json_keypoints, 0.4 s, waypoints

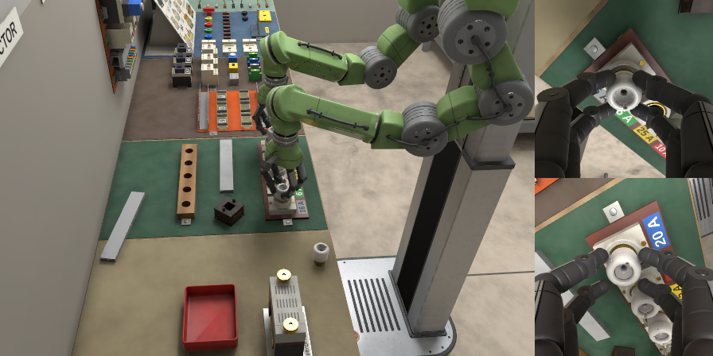R 413 -138 84, 0 0 -100, -91 42 0, 29, tips 19 -23 147, 18 22 146, -18 23 147, -18 -23 147. L 412 117 77, -1 0 -100, 74 -67 -1, 15, tips 19 15 145, 18 -16 146, -18 -15 145, -18 15 146. Base. Camera 549 1083 927, -8 -76 -64, -100 8 2
{"right": {"points": [412.9, -138.9, 204.1, 435.1, -148.7, 84.1, 390.8, -128.1, 84.1], "thumb": [18.6, -22.5, 147.0], "index": [18.4, 22.4, 146.3], "middle": [-18.4, 22.7, 146.7], "ring": [-18.4, -22.9, 146.9]}, "left": {"points": [413.1, 116.7, 196.9, 425.4, 105.2, 76.8, 399.5, 128.6, 77.0], "thumb": [18.8, 15.3, 145.5], "index": [18.4, -15.6, 145.8], "middle": [-18.4, -14.8, 145.5], "ring": [-18.4, 14.8, 145.5]}, "base": [0.0, 0.0, 0.000]}

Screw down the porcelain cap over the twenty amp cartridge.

{"right": {"points": [412.8, -138.5, 201.6, 431.4, -129.1, 81.6, 393.6, -146.8, 81.7], "thumb": [18.6, -15.5, 147.0], "index": [18.4, 17.4, 146.3], "middle": [-18.4, 16.7, 146.7], "ring": [-18.4, -16.9, 146.9]}, "left": {"points": [413.6, 117.2, 197.2, 412.9, 106.8, 77.2, 413.8, 127.3, 77.1], "thumb": [18.4, 7.4, 142.4], "index": [18.4, -1.7, 140.5], "middle": [-18.4, -2.1, 140.4], "ring": [-18.4, 2.4, 140.5]}, "base": [0.1, 0.1, 0.000]}
